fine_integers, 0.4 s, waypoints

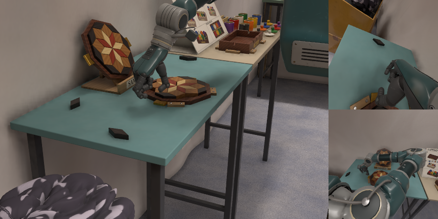R 454 14 41, -7 -10 -99, 46 88 -12, 25, tips 16 19 106, 17 75 107, 7 44 73, -10 40 62, -22 40 57. Base. Camera -24 1041 479, 37 -85 -39, -92 -40 1
45429,1418,4095,-7437,-30020,1818,2483,1634,1947,10631,1656,7463,10731,668,4397,7251,-1015,4034,6231,-2192,4005,5681,0,0,0

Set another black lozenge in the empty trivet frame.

46147,17437,2674,-9637,-29826,246,2481,1628,1942,10630,1655,7479,10721,569,4398,7386,-1013,4030,6563,-2130,3875,5968,1,8,0
